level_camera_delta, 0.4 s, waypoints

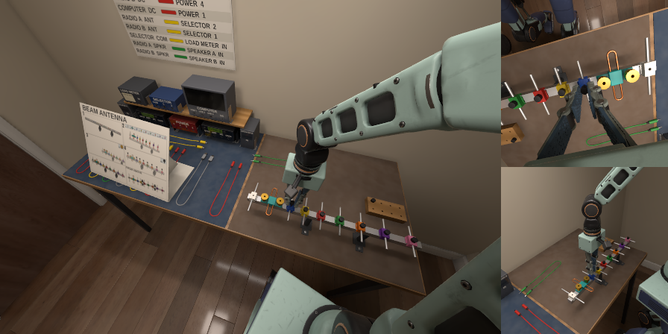R 136 532 287, 0 100 0, -95 0 31, 13. Head 33 52. Camera 674, 0 78 62, 100 0 0

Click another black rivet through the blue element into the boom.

R500517501500500500487 E499500
